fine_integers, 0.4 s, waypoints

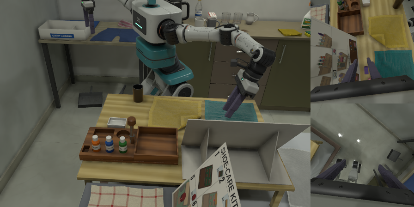R 390 -204 257, 0 0 -100, 0 -100 0, 128. L 66 759 171, 31 -15 -94, -44 -90 -1, 38. Base. Camera 718 1435 809, -36 -75 -56, -91 42 2
39007,-20400,25722,-31389,13,16,12800,6556,75914,17069,29393,-6904,5316,3752,0,0,0

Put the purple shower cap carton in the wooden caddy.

39015,-20387,25719,-31400,13,15,12800,1680,77258,11341,29005,-7873,5129,3752,-8,-5,1
